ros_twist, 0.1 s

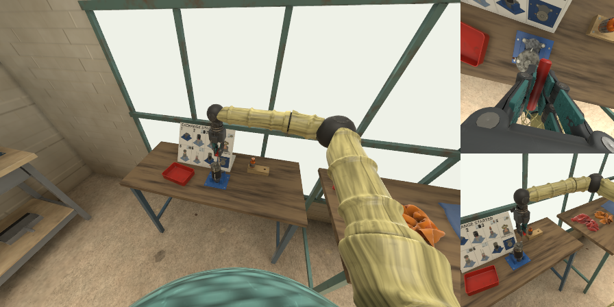R 808 -11 268, 1 0 -100, -36 -93 0, 14. Camera 135 -9 819, 76 -8 -64, -10 -99 0

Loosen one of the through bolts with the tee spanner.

twist: {linear: {x: -0.007, y: -0.002, z: 0.000}, angular: {x: 0.00, y: 0.03, z: 2.01}}
gripper: {position: 0.000}
